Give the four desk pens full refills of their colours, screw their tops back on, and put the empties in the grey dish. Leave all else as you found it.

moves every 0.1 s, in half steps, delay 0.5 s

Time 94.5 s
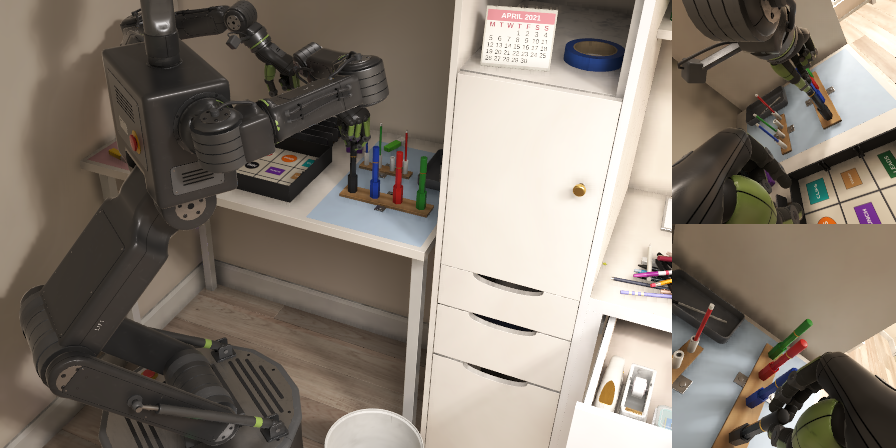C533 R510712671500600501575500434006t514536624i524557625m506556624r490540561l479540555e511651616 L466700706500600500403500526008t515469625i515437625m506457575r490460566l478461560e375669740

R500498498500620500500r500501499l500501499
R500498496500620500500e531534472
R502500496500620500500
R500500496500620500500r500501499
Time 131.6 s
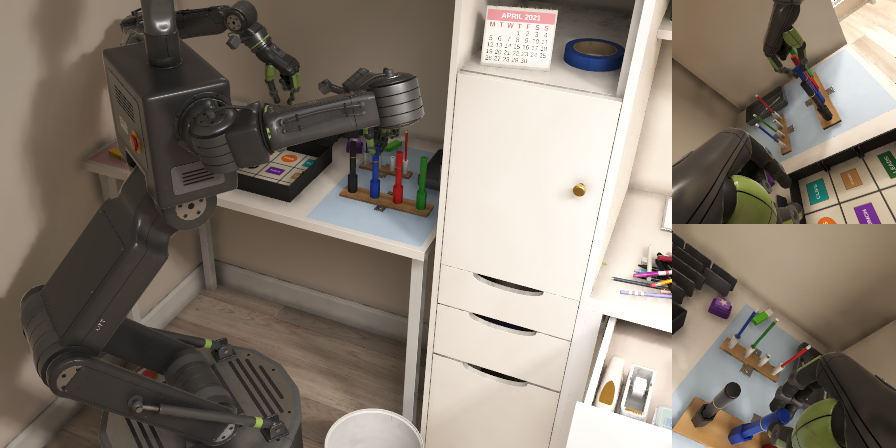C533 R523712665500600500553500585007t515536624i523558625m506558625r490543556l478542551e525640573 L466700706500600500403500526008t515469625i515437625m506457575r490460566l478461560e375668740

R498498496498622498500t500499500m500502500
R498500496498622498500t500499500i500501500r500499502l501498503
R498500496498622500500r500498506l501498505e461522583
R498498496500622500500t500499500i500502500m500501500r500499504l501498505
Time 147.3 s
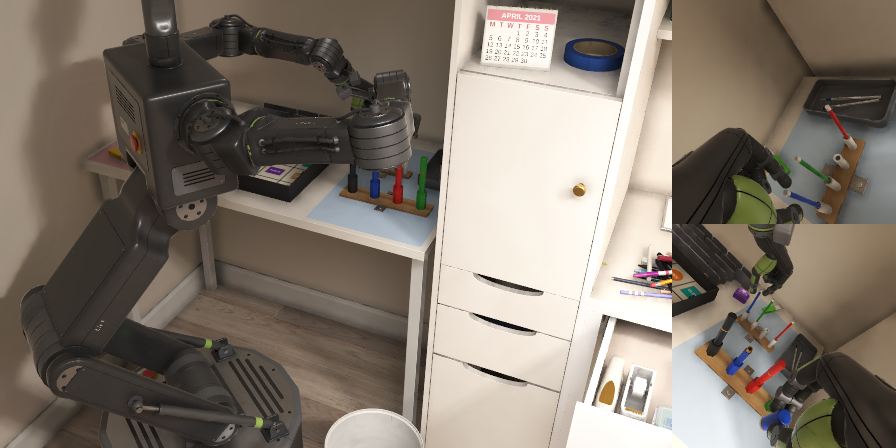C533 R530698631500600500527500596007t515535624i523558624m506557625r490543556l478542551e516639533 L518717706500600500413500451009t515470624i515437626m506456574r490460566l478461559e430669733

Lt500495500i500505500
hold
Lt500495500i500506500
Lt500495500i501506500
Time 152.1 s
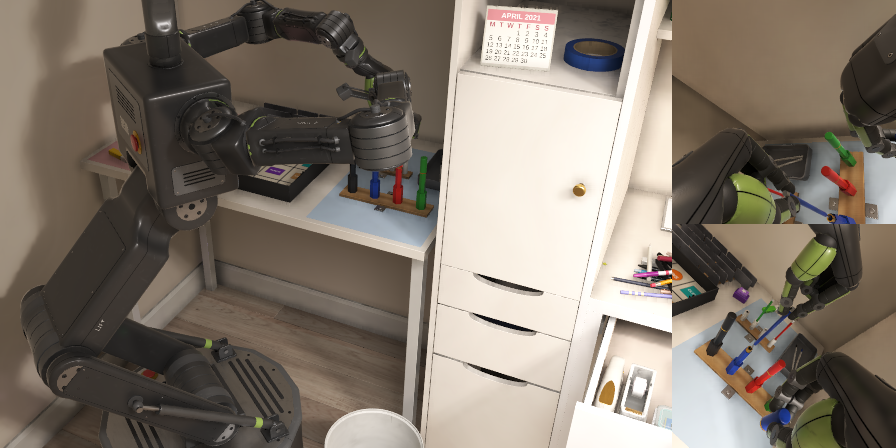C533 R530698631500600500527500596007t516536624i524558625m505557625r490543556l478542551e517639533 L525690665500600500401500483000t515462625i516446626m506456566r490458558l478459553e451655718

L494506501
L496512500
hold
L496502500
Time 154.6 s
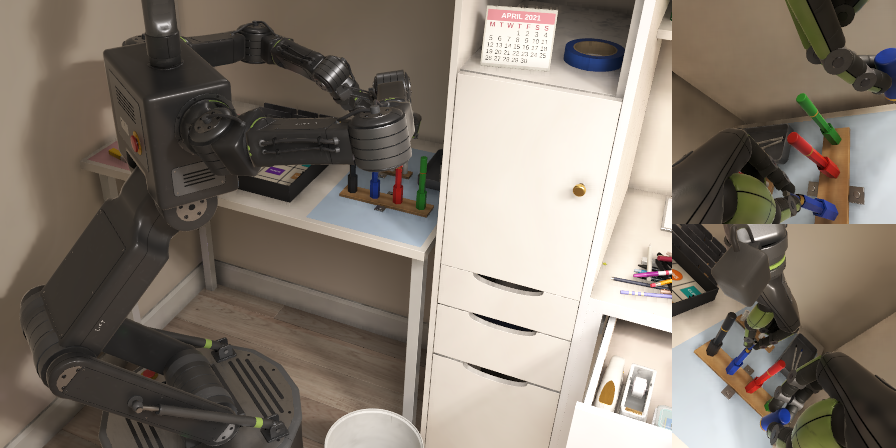C533 R530698631500600500527500596007t516536624i524557625m506557625r490543556l478542551e516639533 L523716666500600500401500483000t515462625i516446626m506456566r490458558l478459553e449669720

R485496560500512500500 L450462560500520500500t500506499i499493499m500502504l500502503
R481496581500516498500 L436480578500520500500t500502500m500502504r500503504l500501502e410490562
R478496591500518498500 L429490584500520500500i500499500m500501503r500503504l500500502e402492557
R478498591500518500500 L429490584500520500500t500499500m500500502l500500502e393496552
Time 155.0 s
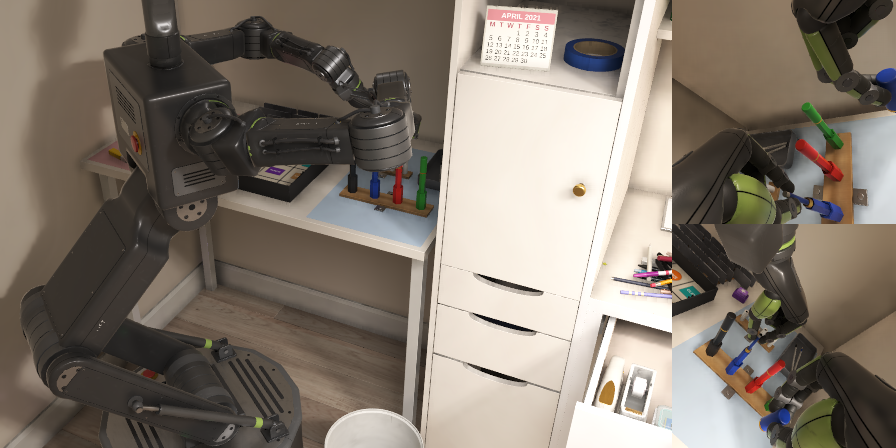C533 R530698632500600500528500596007t515536624i524557625m507558625r490543556l478542551e517639535 L522707667500600500401500490001t515465625i516443626m506456566r490458558l478459553e446665723

R479508583500518500500 L429494582498520502500m500499502r500500502e392498542
R482514570502518500500 L431492582498520502500i500501500l500500502
R487520548502512498500 L432492578500520500500m500499502r500499502l501501502
R494522523502506498500 L439492571502518500500
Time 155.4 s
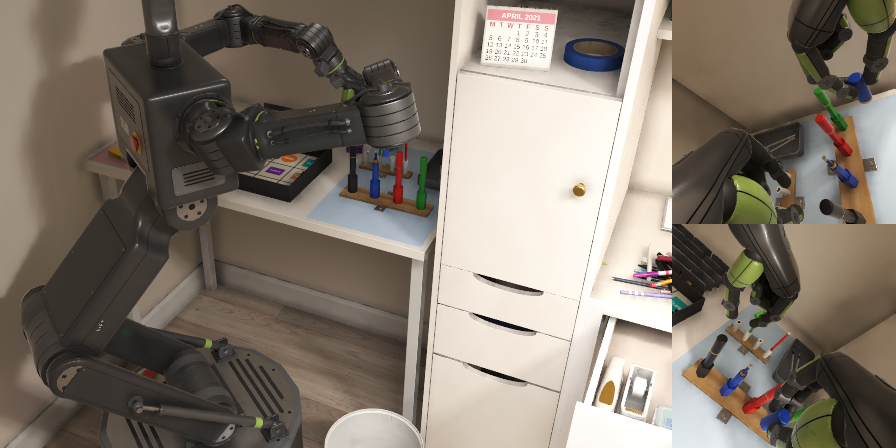C533 R526697648500600500538500592007t515536624i524557625m507558625r490543556l478542551e521633551 L509702682501600500400501505008t515470625i515436625m507458571r490461562l478460556e429662735

R499516506 L456494553500514500500
L471496531500508500500
L485498514500504502500
L496498502
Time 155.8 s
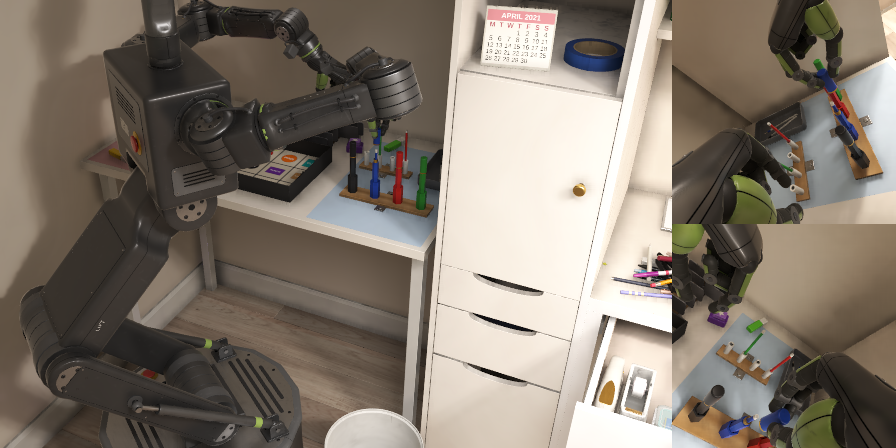C533 R523700664500600500549500587007t515536624i524557625m507558625r490543556l478542551e523633569 L494701700500600500402500519008t515470624i515437625m507457573r490461565l478461558e405662742

hold
Rm499494498
hold
hold
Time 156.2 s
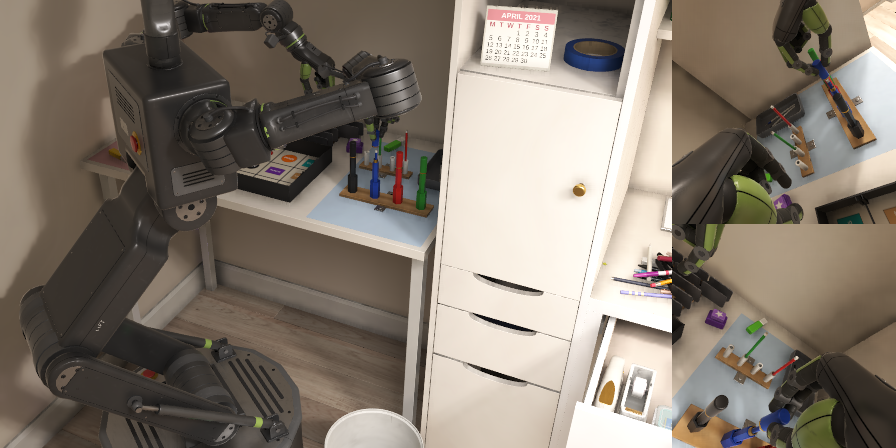C533 R523703665500600500549500587007t515536624i524557625m507558625r490543556l478542551e523634570 L487700708500600500403501526008t515470624i515437625m507457574r491460566l479461559e395662743

R500496496 L500498496
L499498494
R500498496t502510497m500496498
L500498496
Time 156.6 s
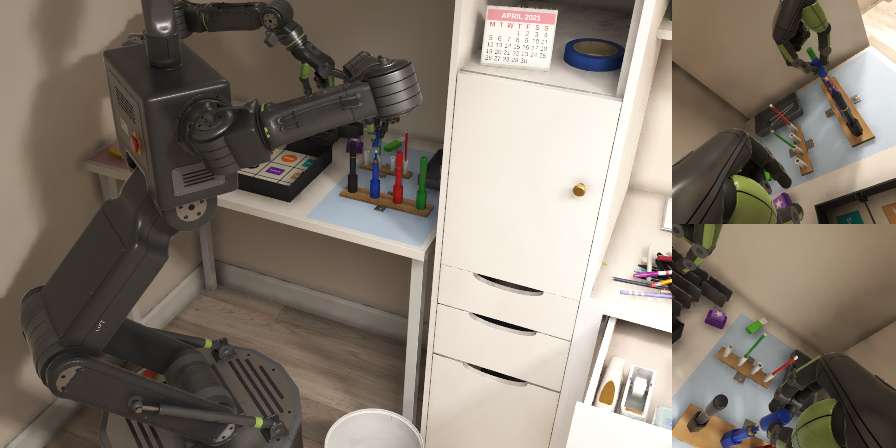C533 R523703665500600500549500587007t515535624i524557625m506557626r490543556l478542551e523634570 L488700708500600499403500526008t515470624i515437625m507457574r491460566l479461559e395662743

hold
hold
R502504498
R502510498
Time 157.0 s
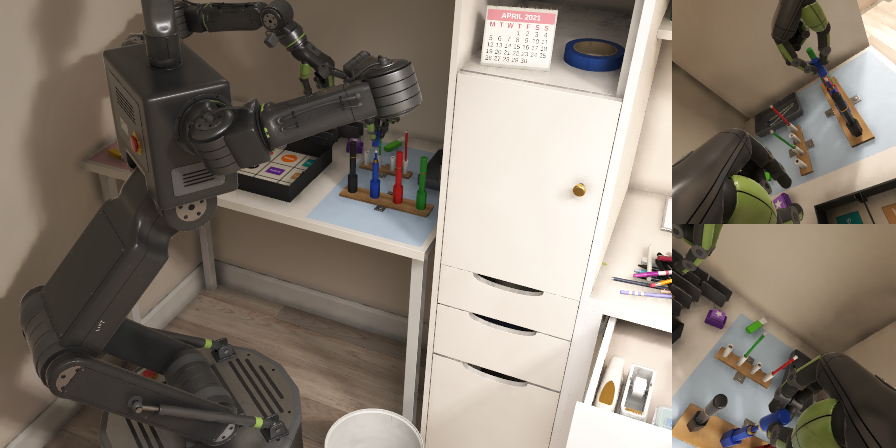C533 R523703665500600500549500587007t515535624i524557625m506557626r490543556l478542551e523634570 L488700708500600500403500526008t515470624i515437625m507457574r491460566l479461559e395662743

R502518498
R500522498e503506508
R500526498
R498526498500502500500
R498526496500508500500
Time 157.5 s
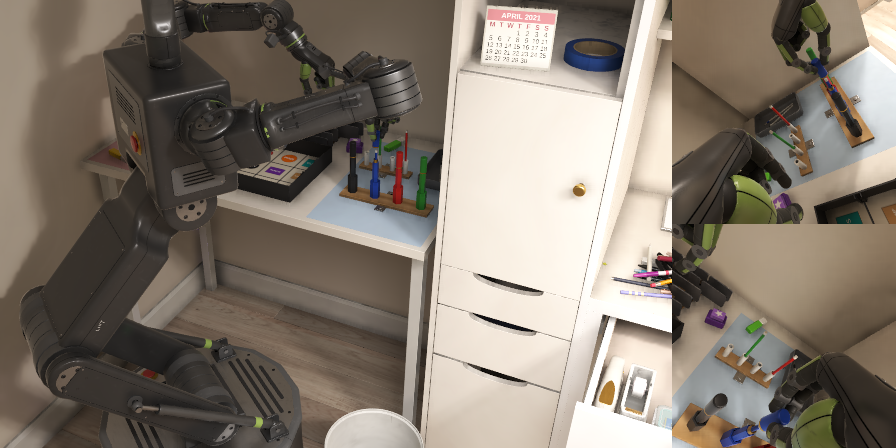C533 R523703665500600500549500587007t516535624i524557625m506557625r490543556l478542551e524635570 L488700708500600500403500526008t515470624i515437625m507457574r491460566l479461559e396662743

R500518496500520500500
R500510498500556500500e502516534
R498500498500590500500
R498500498500610500500t501512496i498493497m500495498
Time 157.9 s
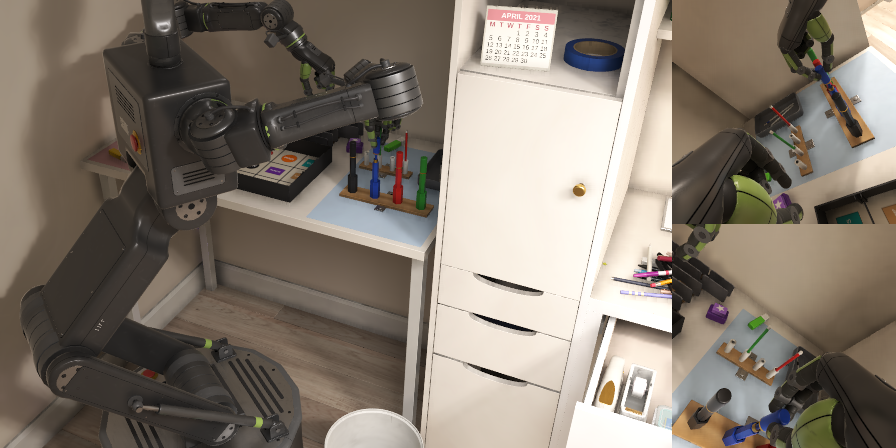C533 R523709665500600500550500587007t516535624i524557625m506557625r490543556l478542551e524637571 L488700708500600500403500526008t515470624i515437625m507457574r491460566l479461559e395661743

R498500498500620498500t502514495i498492496m500494497
R498500498498622498500t502516494i498491496m500493497
R498498496498622500500
R497498494498622500500
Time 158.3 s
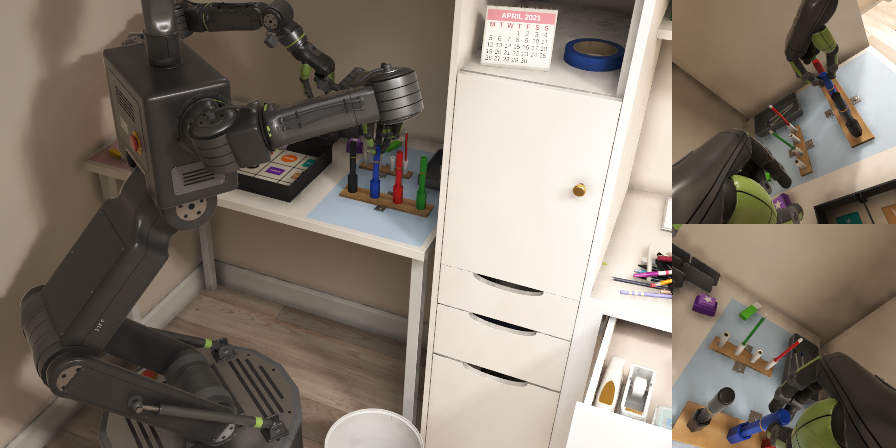C533 R523712664500600500573500569007t516535624i524557625m506557625r490543556l478542551e524639579 L488700708500600500403500526008t515470624i515437625m507457574r491460566l479461559e395661743

R495500494498622500500e459514583
R496498498500620500500
R496498498500620498500e472550553
R498500496500620500500e473540547
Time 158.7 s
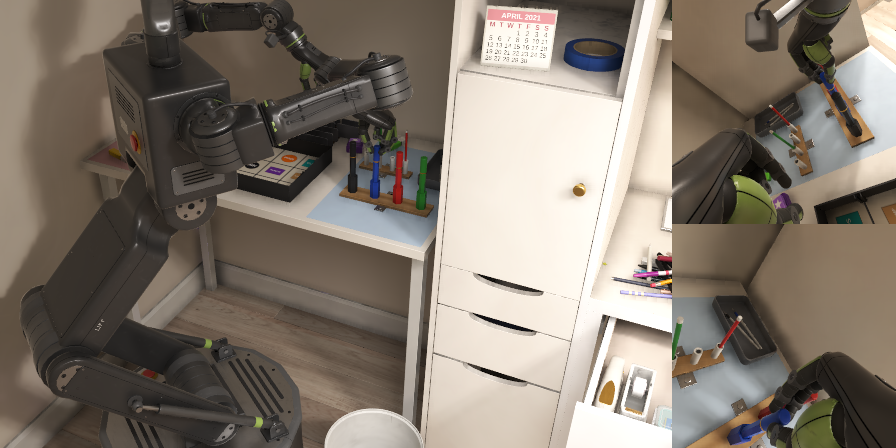C533 R523712665500600500599500489006t515536624i524557624m506557625r490543556l478542551e519642599 L488700708500600499403500526008t515470624i515437625m507457574r491460566l479461559e396661743

R500500496500620500500e469514544
R500498498500620500500e472506535
R498498498502620500500
R498498500502620498500
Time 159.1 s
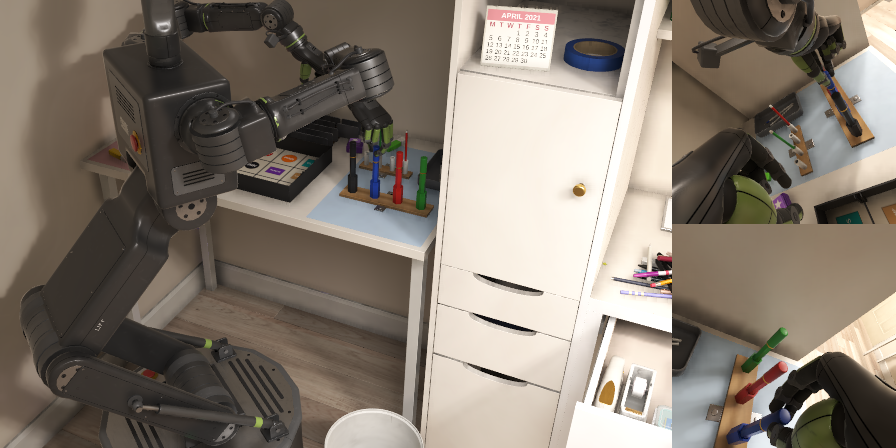C533 R523712664500600500553500415006t515536624i524557624m506557625r490543556l478542551e512649614 L488700708500600499403500526008t515470624i515437625m507457574r491460566l479461559e396662743

R500498498500620500500e530538462
R500498496500620500500
R502500496500622500500t502512497i498493498m500495498
R500498498500622500500t502512496
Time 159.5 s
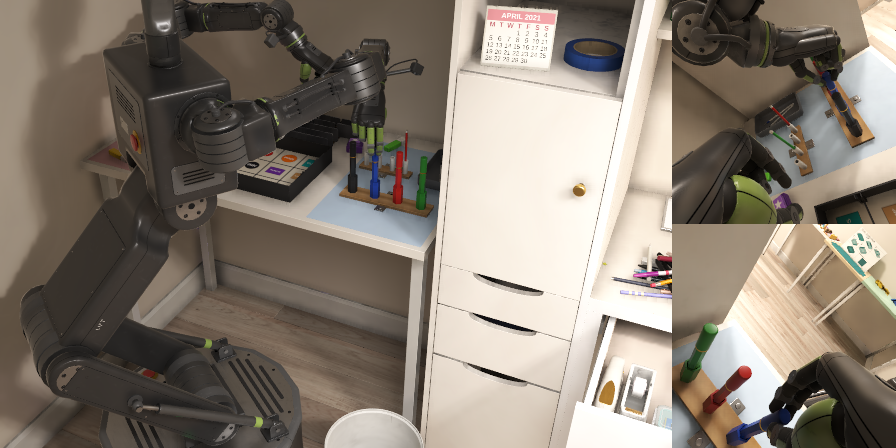C533 R523713664500600499467499406006t515536624i524557624m506557625r490543556l478542551e508652620 L488700708500600500403500526008t515470624i515437625m507457574r491460566l479461559e396661743

R500498498500618500500t502515495i498492497m499494497
R500498496500580500500t502516494m499493496
R500498496502534500500m500493497
Rt502514495m500494497
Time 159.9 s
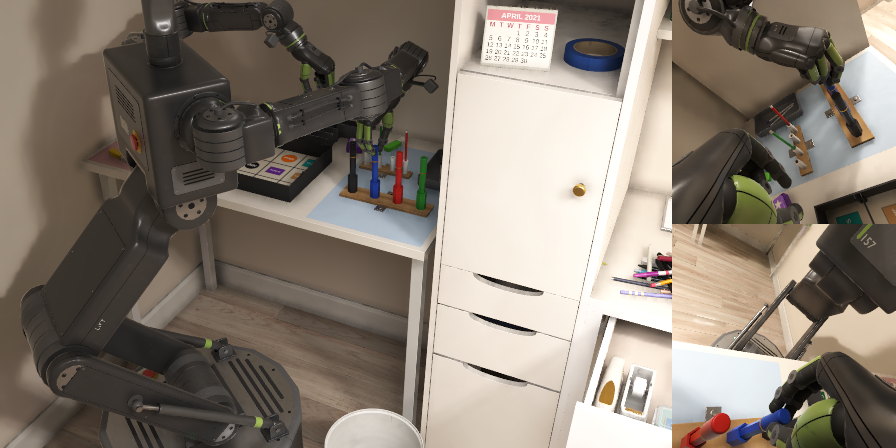C533 R523713665500600500406500467006t515536624i524557624m506557625r490543556l478542551e517657607 L488700708500600500403500526008t515470624i515437625m507457574r491460566l479461559e396661743

Rt502511497i499494498m500496498
R498498498
hold
R500498496500496500500t501506498i499496499m500497499
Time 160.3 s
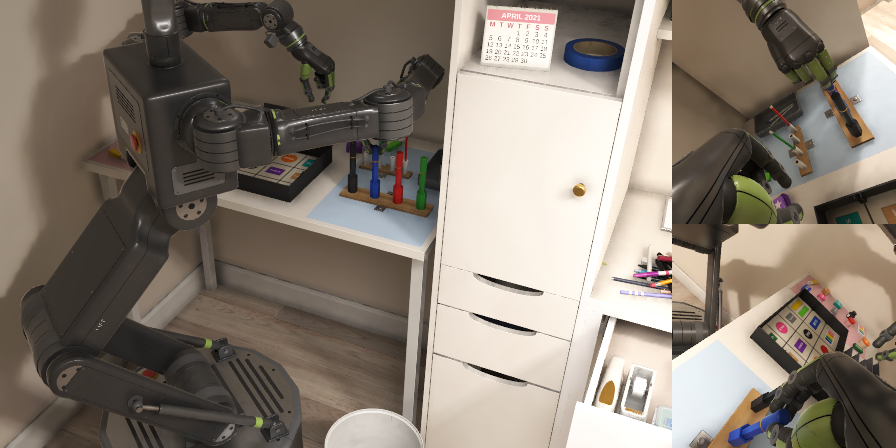C533 R523713664500600499406500535006t515535624i523557625m506557625r490543556l478542551e524656590 L488700708500600500403500526008t515470624i515437625m507457574r491460566l479461559e395661743

R500498496500488500500t500501500i500499500m500499500
R500498498500464500500t500498500i500502500m500502500
R500500498500424500500t500496500i500504500m500504500
R498500498500392500500t500495500i500506500m500508500r500499502l500499501
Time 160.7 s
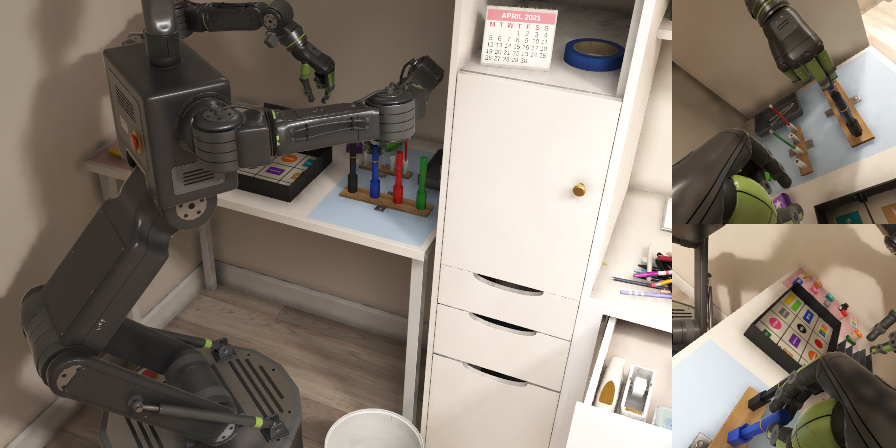C533 R523713665500600500407500536007t515535624i523557625m506557625r490543556l478542551e524656590 L488700708500600499403500526008t515470624i515437625m507457574r491460566l479461559e395661743

R496498498500380498500t500495500i500506500m500508500r500497503l501498503
R496496496500382498500t500497500i500503500m500504500r500498506l501498505
R497496494500388500500t500499500r500500504e446472572 Le500500500
R501496494500394500500r500500503
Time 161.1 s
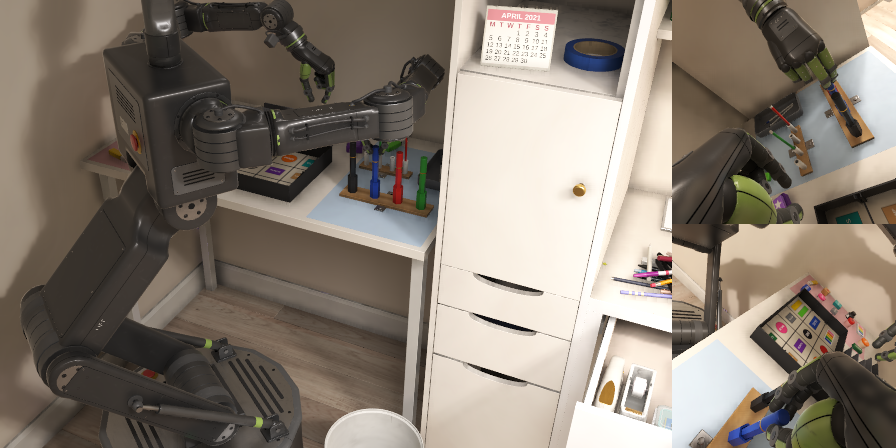C533 R523713664500600500401500517010t516533624i524559625m506558625r490543556l478542551e521657599 L488700708500600500403500526008t515470624i515437625m507457574r491460566l479461559e395661743

R501496494500390498500r500500502l500500502
R499498494498384498500r500500502e498482500
R500498496498380500500r500500502l500500502e514494482
R500498498500380500500i500501500r500500502l500500502e528506465
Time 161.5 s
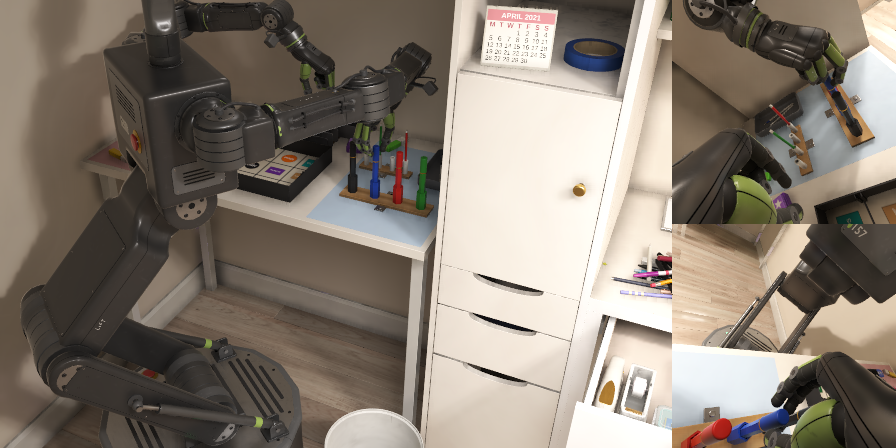C533 R523713665500600500423500437022t515528624i523565625m506566625r490541561l479539555e510655618 L488700708500600499403500526008t515470624i515437625m507457574r491460566l479461559e395661743

R500498500502380500500e527476457
R500496500502380500500r500499501e516432460
R500496498500380500500
R498498496498380500500r500500501
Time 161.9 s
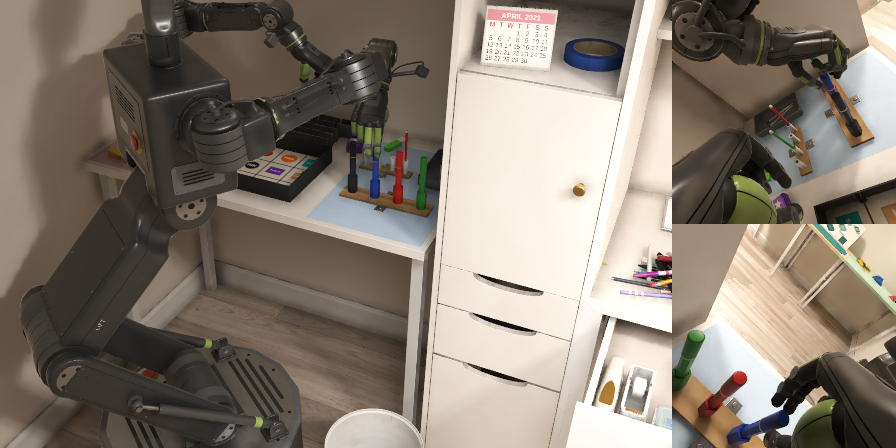C533 R523713664500600499495499400022t515528624i523565625m506566625r490541564l478539558e509650618 L488700708500600499403500526008t515470624i515437625m507457574r491460566l479461559e396661743

R498498496500380500500e534478422
R500498496500380502500
R500498496500380502500
R498498496500388500500
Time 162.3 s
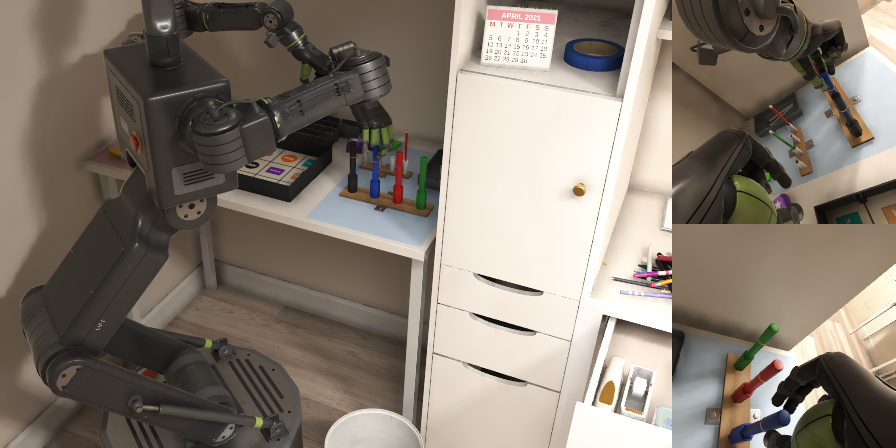C533 R523712665500600500575500434023t515528624i523566625m506566625r490540566l478539559e514640608 L488700708500600499403500526008t515470624i515437625m507457574r491460566l479461559e396661743

R498496496502430500500
hold
hold
R500500500500500500500
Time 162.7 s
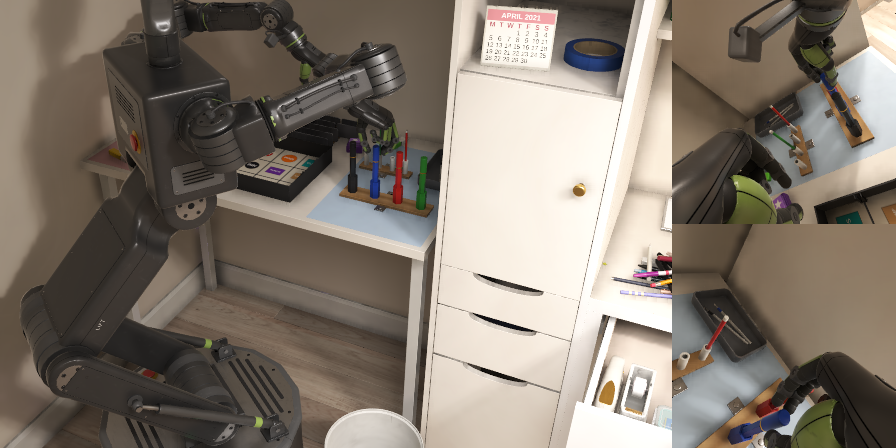C533 R523712665500600500598500518023t515528624i523566625m506566625r490540566l478539559e522636589 L488700708500600499403500526008t515470624i515437625m507457574r491460566l479461559e396661743

hold
hold
hold
hold
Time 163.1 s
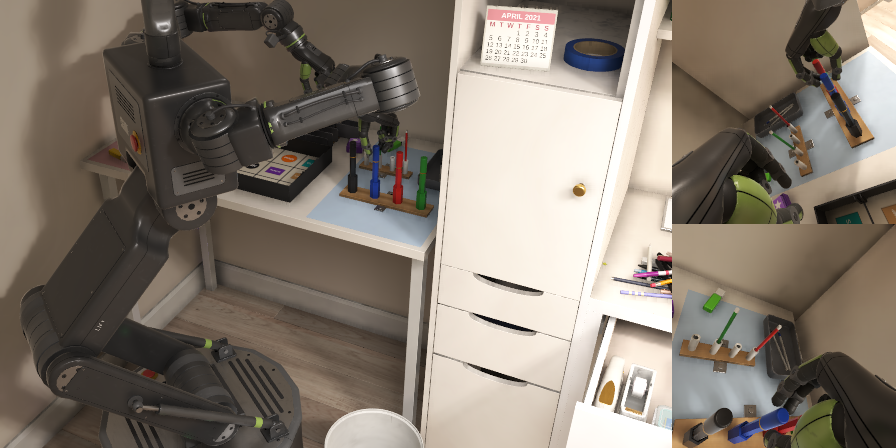C533 R523712664500600500582500557023t515528624i523566625m506566625r490540566l478539559e523637581 L488700708500600500403500526008t515470624i515437625m507457574r491460566l479461559e395661743

R500498498500504500500t500505500i500496500m500495500
hold
R500496498500504500500t500505500i500496500m500495500
R500496496500506500500t500504500i500496500m500495500
R500498498500508500500t500504500i500496500
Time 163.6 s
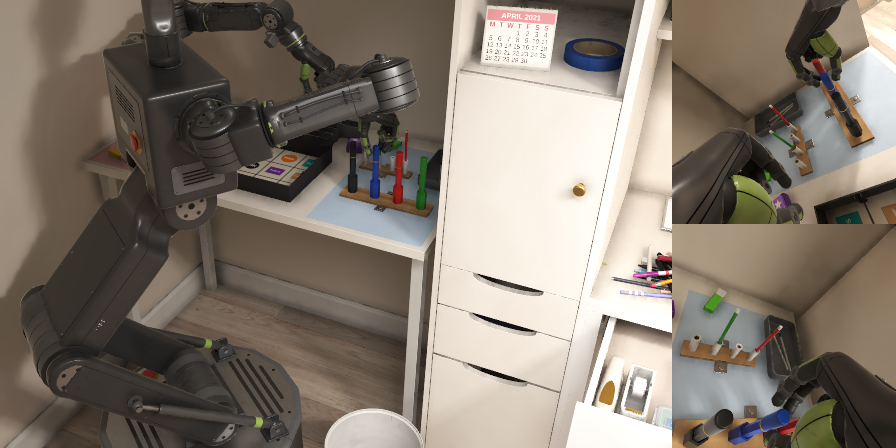C533 R523712665500600500582500557023t515528624i523566625m506566625r490540566l478539559e523637581 L488700708500600499403500526008t515470624i515437625m507457574r491460566l479461559e395661743

R500498498500516500500t500504499i500498500m500498499r500500499
R498500498500554500500t501511496i499496498m500496497r500500497l501500498
R498500498500596500500t501517493i499493497m500493496
R498498500500618498500r500500497l501500497e469508600
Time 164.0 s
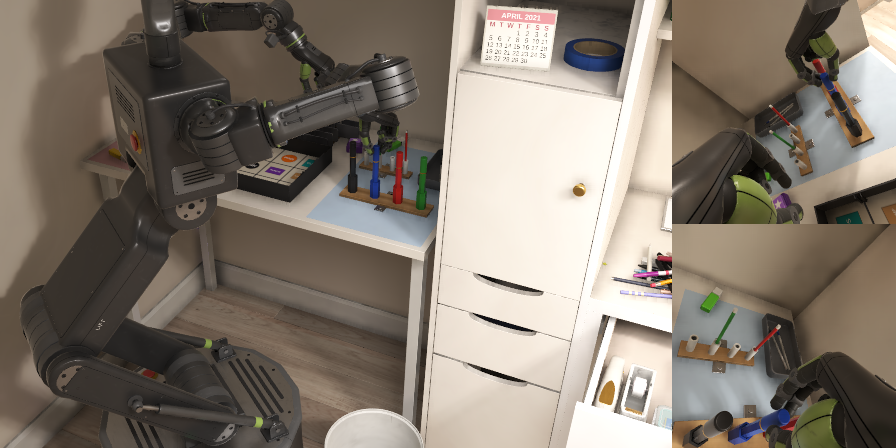C533 R523712664500600500584500554011t516534625i524561625m506559625r490540566l478539559e523637582 L488700708500600499403500526008t515470624i515437625m507457574r491460566l479461559e395661743

R500498498500622498500t502516494i499492497m500492497r500500497
R500498498500622498500r500500497l501500498
R500498496500622500500r500500497l500500498
R498498496500622500500r500500497l500500498
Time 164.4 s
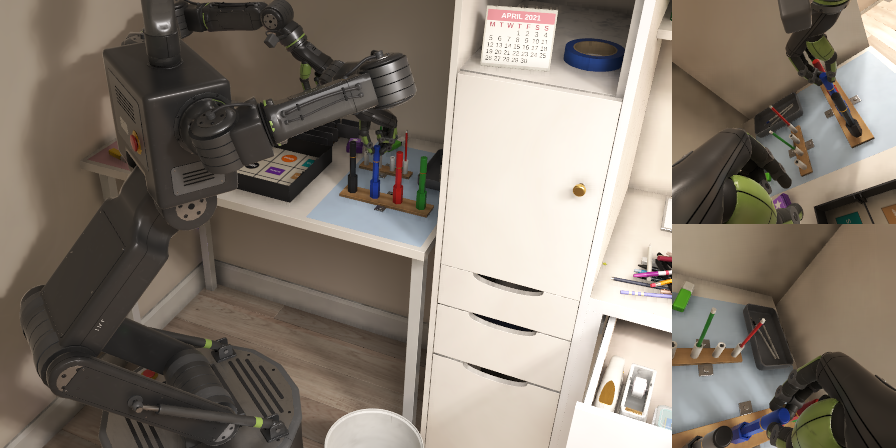C533 R523712664499600500598501518007t515537624i524559625m506558624r490540564l479539558e521637591 L488700708500600500403500526008t515470624i515437625m507457574r491460566l479461559e395661743

R498498496500620500500e474554555
R498498496500620500500r500501497l500501498e473538545
R500500496500620500500e470516540
R500498496500620500500e475506533
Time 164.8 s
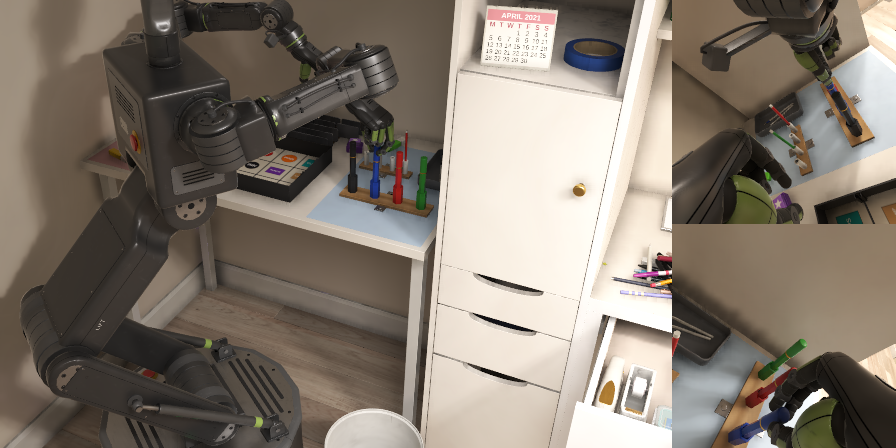C533 R523712665500600500575500434006t515537623i524558625m507558625r490540561l479539555e514643609 L488700708500600499403500526008t515470624i515437625m507457574r491460566l479461559e396661743

R500498498500620500500i498493498r499501499l500501499
R500498498502620500500e518538484
R500498496502620500500
R501498494500620500500i498492497r500502499l500501499
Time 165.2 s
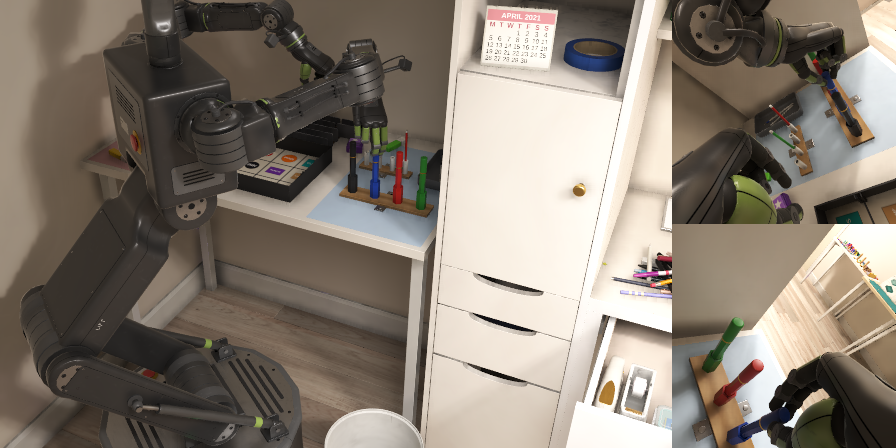C533 R523713664500600500495500400006t515537623i524558624m507557625r490541557l479540552e509650619 L488700708500600499403500526008t515470624i515437625m507457574r491460566l479461559e396661743

R500498496498620500500
R498498496500622500500
R498498496500614500500e551510382
R498498496502572500500
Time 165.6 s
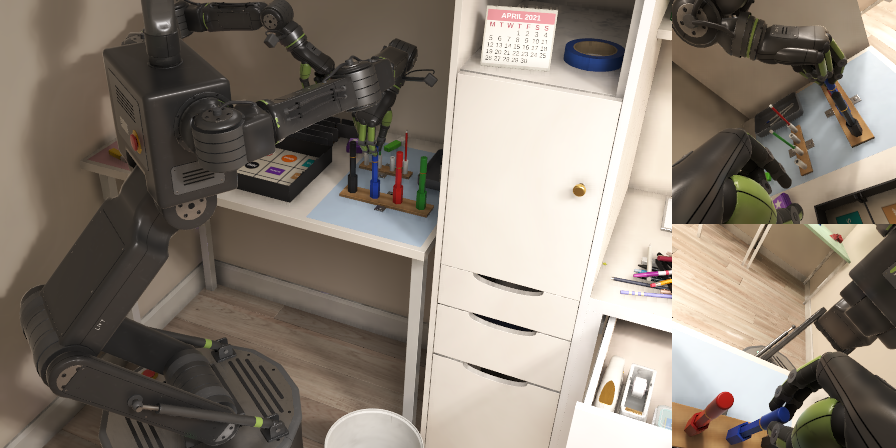C533 R523713665500600500419500441006t516537624i524558625m507557625r490542556l478541552e512655616 L488700708500600499403500526008t515470624i515437625m507457574r491460566l479461559e396661743

R498498496502526500500
hold
hold
hold
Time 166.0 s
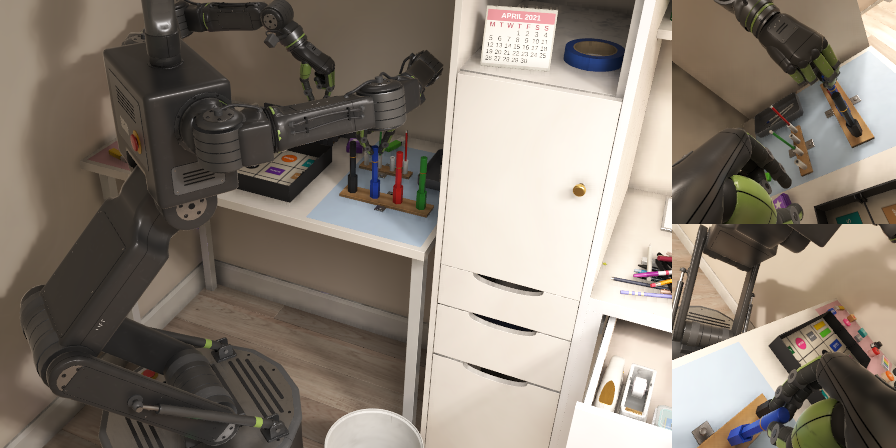C533 R523713664500600499403500525006t516537624i524558625m507557625r490543556l478542551e523656593 L488700708500600499403500526008t515470624i515437625m507457574r491460566l479461559e395661743

R498498496500498500500t503515495
R498498498500492500500t501507498i499497499m499497499
R500498498500478500500t499500500i500501500m500501500
R500498498500440498500t500498500i500503500m500503500
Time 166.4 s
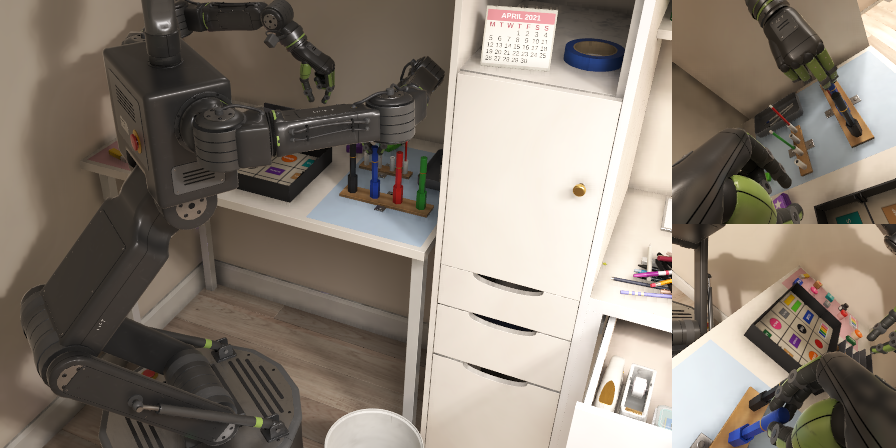C533 R523713664500600500407500536006t516536624i524558625m507557625r490543556l478542551e524656589 L488700708500600499403500526008t515470624i515437625m507457574r491460566l479461559e395661743

R500498498500400498500t500496500i500504500m501504500
R498498498500382500500t500495500i500505500m500507500r500498502l500499502
R496498498500380500500t499495500m500507500r500499504l500499503
R496498496500386500500m500503500r500498507l501498506e443478581 Le502500502
R499496494500394498500l501499503e456464557
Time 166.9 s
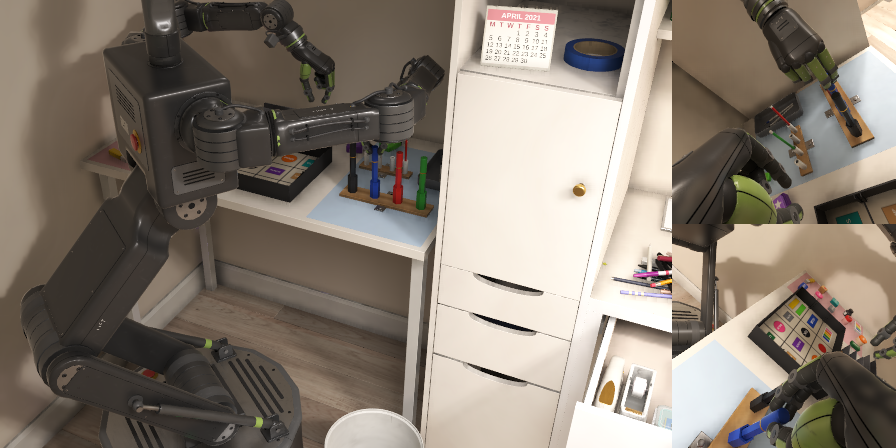C533 R523713664500600500403500523009t516535624i524560625m506558625r490543556l478542551e522657596 L488700708500600500403500526008t515470624i515437625m507457574r491460566l479461559e395661743

R501496494500394498500r500500503l501498503
R499498494500386500500r500500502l501499503e493478507
R500500496498382500500r500500502e509494489
R500498498500380500500r500500502e523502473
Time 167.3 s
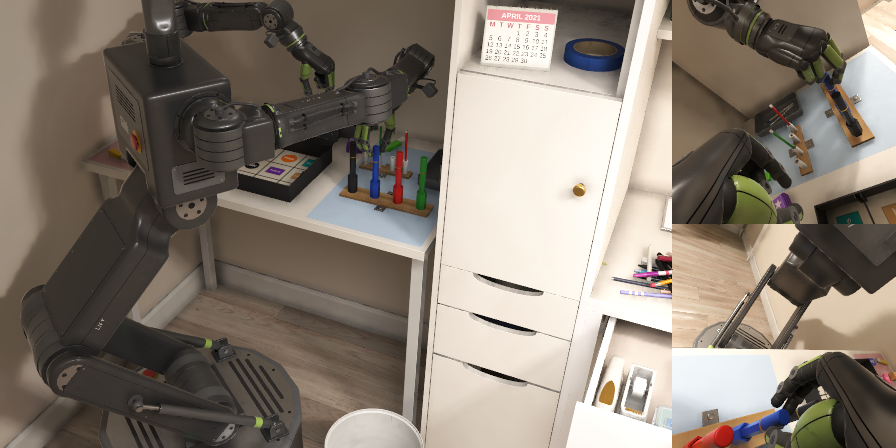C533 R523713665499600500418500443021t515530624i524565625m507566625r490542559l478541553e511655617 L488700708500600499403500526008t515470624i515437625m507457574r491460566l479461559e395661743

R498498498500380500500r500500502l500500501e528490461
R500494500502380500500r500499501e520446460
R500496498500380500500e515426454
R498498496498380500500e524450441
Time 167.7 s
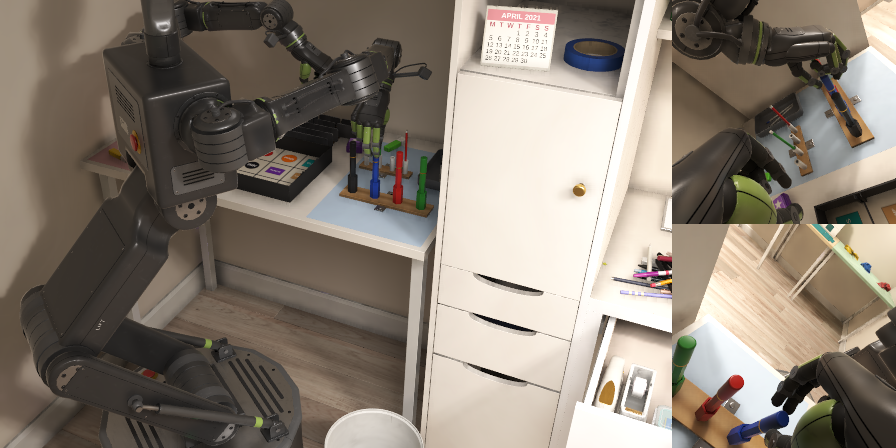C533 R523713664500600500486500401022t515529624i524565625m507565625r490541564l479539558e509650619 L488700708500600499403500526008t515470624i515437625m507457574r491460566l479461559e396661743

R498498496500380500500
R500498498500380502500
R500498498500380502500
R498498496500380500500
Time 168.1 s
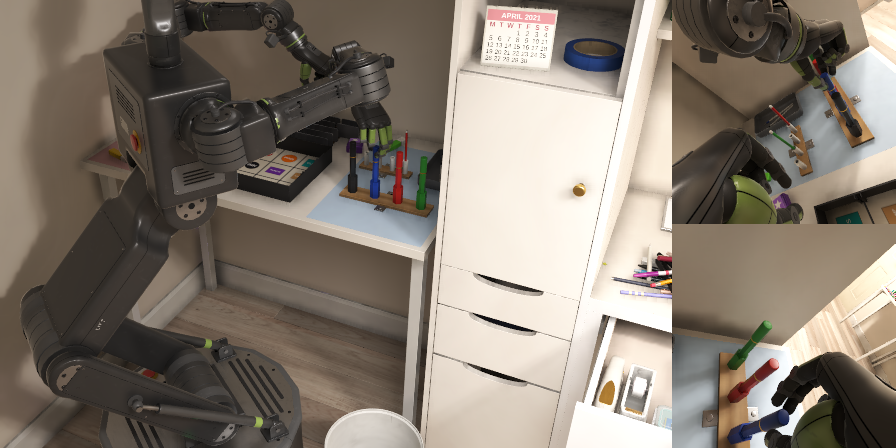C533 R523712665500600501569500428022t515529624i524565625m507565625r490540566l479539559e514641609 L488700708500600499403500526008t515470624i515437625m507457574r491460566l479461559e395661743

R498496496502412500500
R498496496502460500500
hold
R500500500
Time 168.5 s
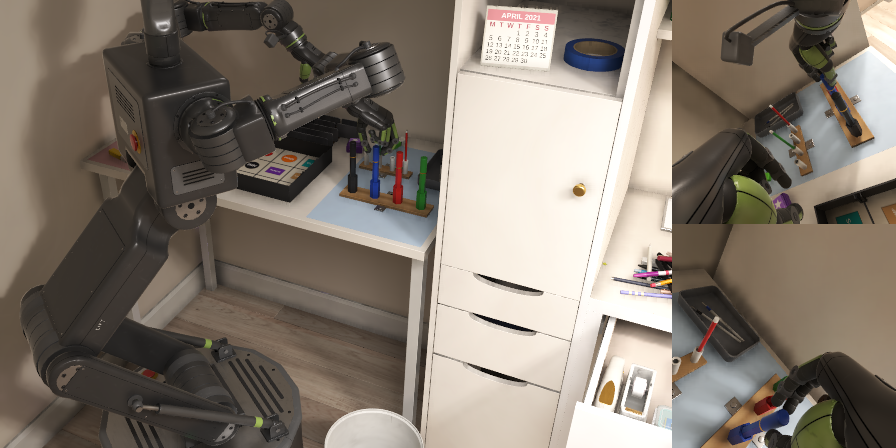C533 R523712665500600500600500509022t515529624i524565625m507565625r490540566l479539559e521636591 L488700708500600499403500526008t515470624i515437625m507457574r491460566l479461559e396661743

hold
Rt500504500i500496500m500496500
R502498498500504500500
Ri500496500m500496500
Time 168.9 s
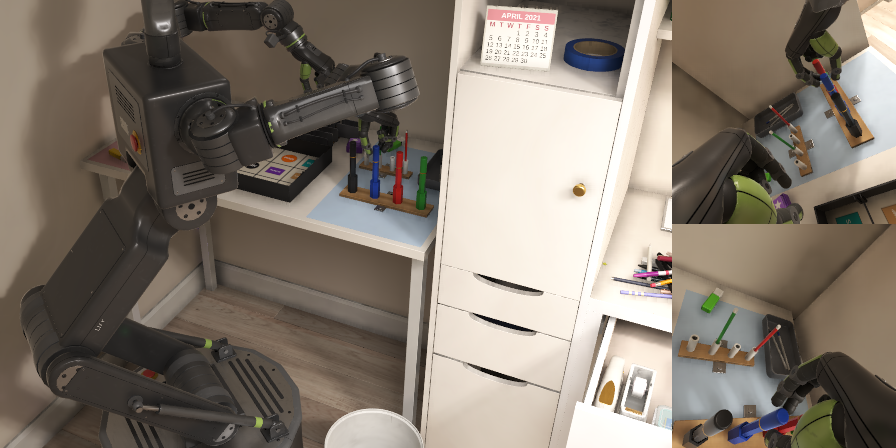C533 R523712664500600500582499557022t515529624i524565625m507565625r490540566l479539559e523636581 L488700708500600500403500526008t515470624i515437625m507457574r491460566l479461559e395661743

R500498498500504500500t500503500i500496500m500496500
R500498498500506500500t500503500i500496500m500496500
R500498498500510500500t500503500
R498498498500538500500t500503499i499499499m499499499
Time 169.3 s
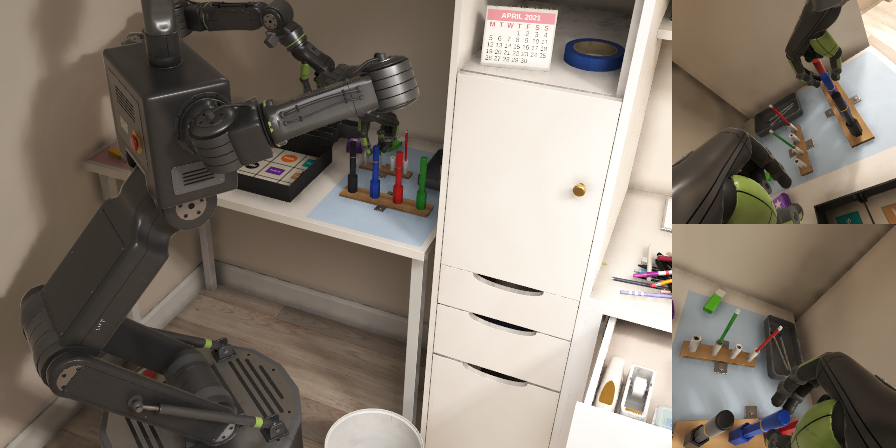C533 R523712665500600500583500556018t515531624i524563625m507563625r490540566l479539559e523636582 L488700708500600499403500526008t515470624i515437625m507457574r491460566l479461559e395661743

R498498498500582500500t501510497i499497499m499496498r500501498l500501498
R498498498500612500500t502516494i499493497m499493496r500500497l501500497
R498498498500620498500t502516494m500493497r500500497l501500497
R500498498500622498500i498492497m500493497r500500497l501500498
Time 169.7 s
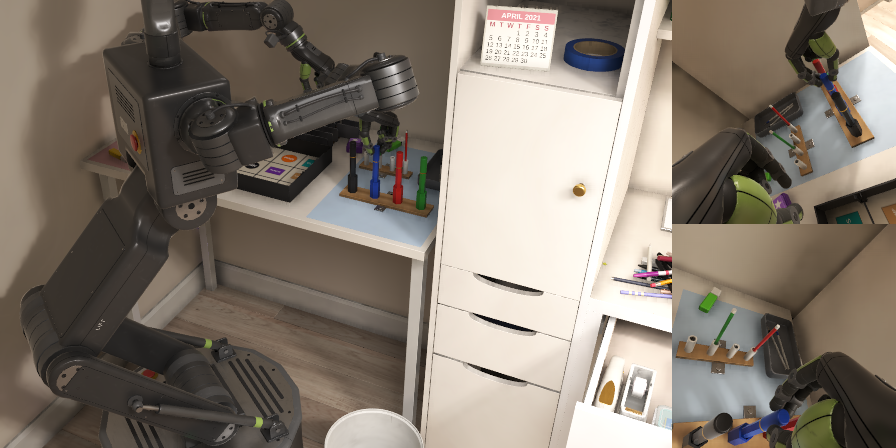C533 R523712665500600500585500553010t515533624i524559625m507559625r490540566l479539559e523636583 L488700708500600499403500526008t515470624i515437625m507457574r491460566l479461559e395661743

R500498496500622500500r500500497l500500498
R500498496500622500500r500500497l500500498e466534570
R500498498500620500500r500500497l500500498e472554557
R498498496500620500500r500501497l500501498e473546551
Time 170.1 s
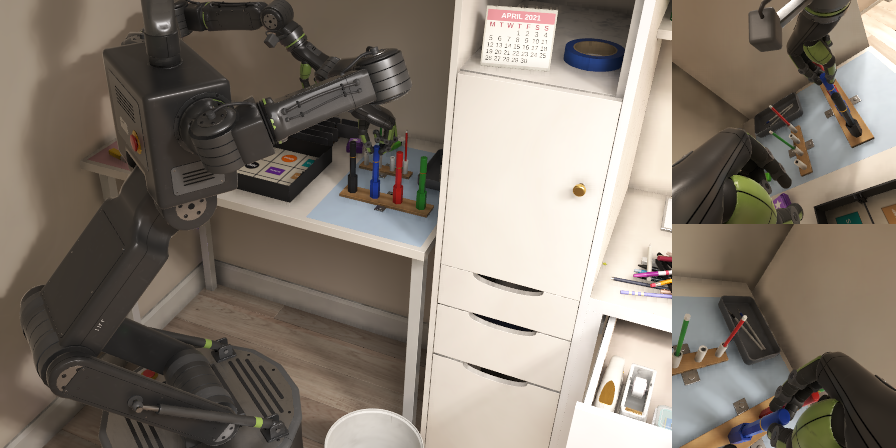C533 R523712665500600500600500493007t515536623i524558625m506557624r490540564l479539557e518639600 L488700708500600500403500526008t515470624i515437625m507457574r491460566l479461559e395661743

R499500494498620500500e469522544
R500498496500620498500e472508535
R500498496502620498500r499501498l500501498e486512522
R500498498502620500500
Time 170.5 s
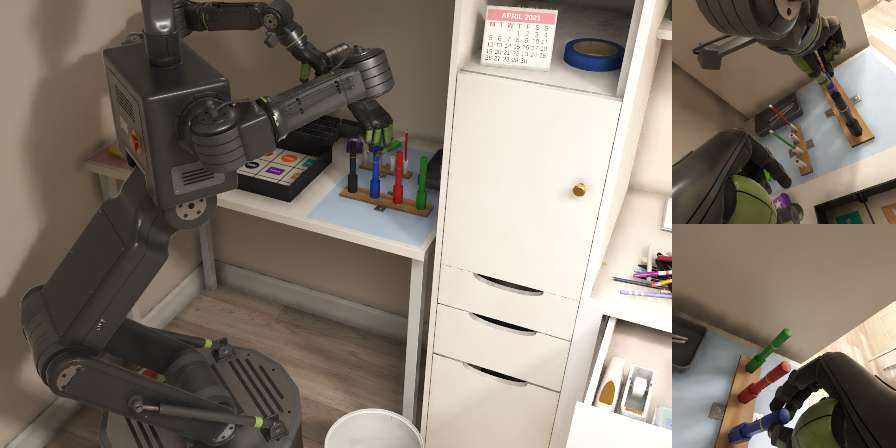C533 R523712665500600500557500418007t515536623i523558625m506558624r490540560l479539554e512648614 L488700708500600500403500526008t515470624i515437625m507457574r491460566l479461559e396661743

R500498496502620500500e531536468
R500498496500620500500r500502499l500501500
R502498496500620500500
R500498496500622500500e562506390
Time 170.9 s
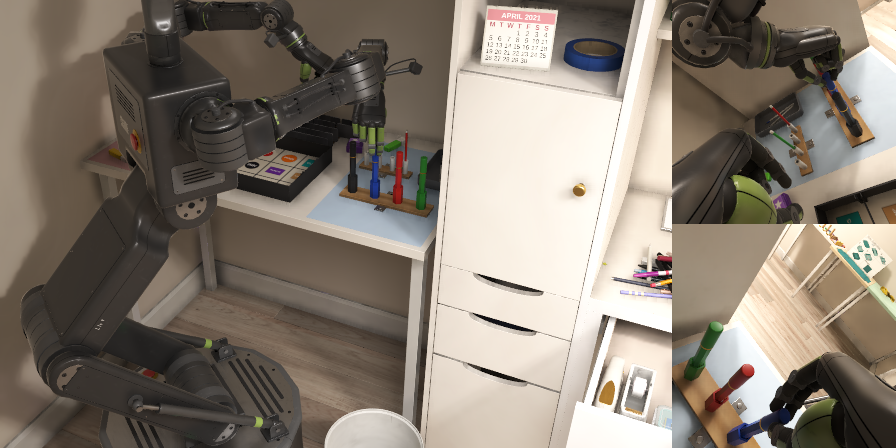C533 R523713665500600499471499404006t515536623i523558625m506557624r490541558l479540553e507651621 L488700708500600499403500526008t515470624i515437625m507457574r491460566l479461559e396661743

R498498496502622500500
R498498496502590500500
R498498496502542502500
hold
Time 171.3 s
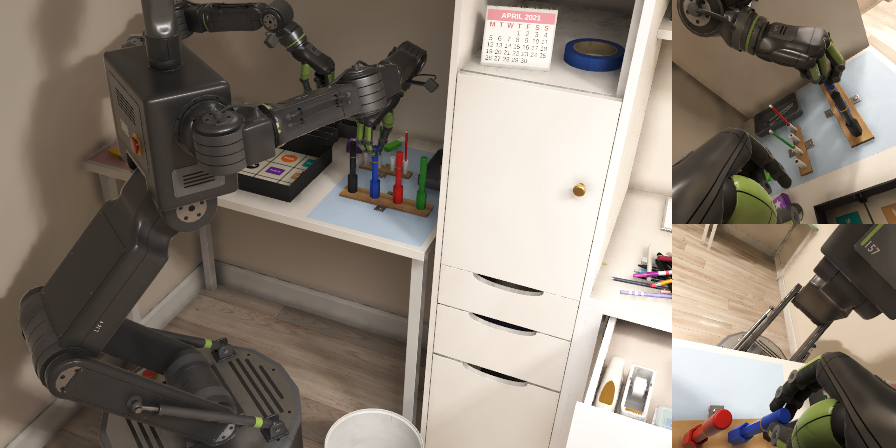C533 R523713665500600499407500462006t515536623i523558625m506557624r490543556l478542551e516656609 L488700708500600499403500526008t515470624i515437625m507457574r491460566l479461559e396662743

hold
hold
hold
R498498498500492498500t501510497i499495498m500495498
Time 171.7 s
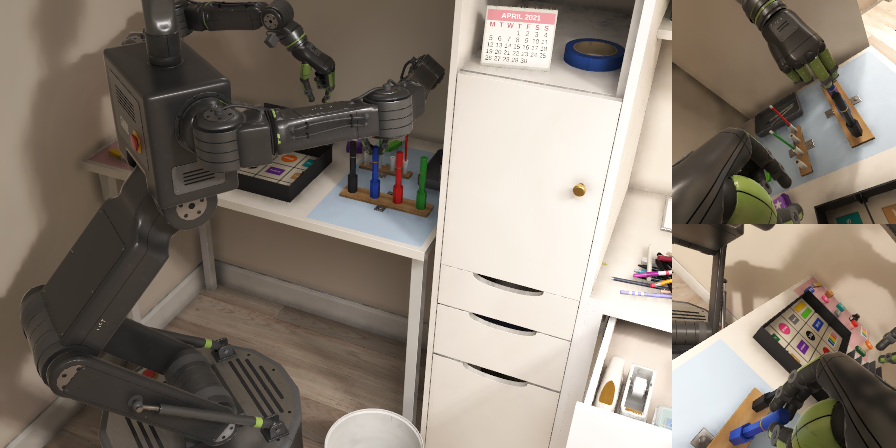C533 R523713664500600500406500534007t515536623i523558625m506557624r490543556l478542551e524656590 L488700708500600500403500526008t515470624i515437625m507457574r491460566l479461559e395661743

R498498498500476498500t500502500i500499500m500499500
R500498498500438500500t500498500i500501500m500502500
R500498498500402500500t500497500i500504500m500504500
R498500500500382500500t500497500i500504500m500504500
